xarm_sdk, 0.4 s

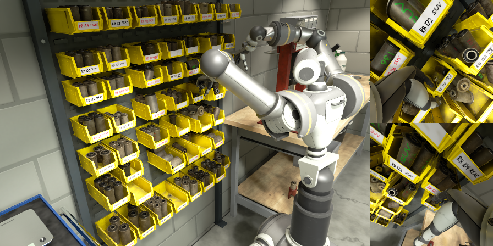R 545 -26 1333, 0 0 -100, 100 0 0, 81, tips 13 -10 103, 18 89 104, 3 90 105, -11 90 102, -24 88 86. L 568 205 1241, 28 16 -95, -96 -3 -29, 15, tips 12 -20 105, 13 -59 105, 5 -36 63, -8 -34 56, -18 -33 50. Camera -467 989 1619, 78 -50 -39, -56 -83 -5
right.set_servo_cartesian([545.0, -26.0, 1333.5, 180.0, 0.0, 90.0])
right.set_gripper_position(850)
right.move_thumb(12.5, -10.3, 103.3)
right.move_index(17.8, 89.0, 104.3)
right.move_middle(3.3, 89.6, 105.3)
right.move_ring(-10.6, 89.9, 102.2)
right.move_little(-23.7, 87.8, 85.8)
left.set_servo_cartesian([567.7, 204.8, 1241.2, -163.1, 8.5, -85.8])
left.set_gripper_position(161)
left.move_thumb(12.4, -19.8, 104.7)
left.move_index(12.7, -58.9, 105.4)
left.move_middle(5.1, -36.4, 62.6)
left.move_ring(-8.5, -33.8, 55.8)
left.move_little(-17.6, -33.1, 49.8)

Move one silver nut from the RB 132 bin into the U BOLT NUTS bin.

right.set_servo_cartesian([545.7, -25.9, 1333.7, 180.0, 0.0, 90.0])
left.set_servo_cartesian([613.8, 205.5, 1234.9, -157.7, 13.0, -88.0])
left.set_gripper_position(163)
left.move_thumb(12.3, -19.5, 104.7)
left.move_index(12.6, -58.9, 105.4)
left.move_middle(5.1, -36.5, 62.8)
left.move_ring(-8.5, -33.8, 56.0)
left.move_little(-17.3, -33.1, 49.8)
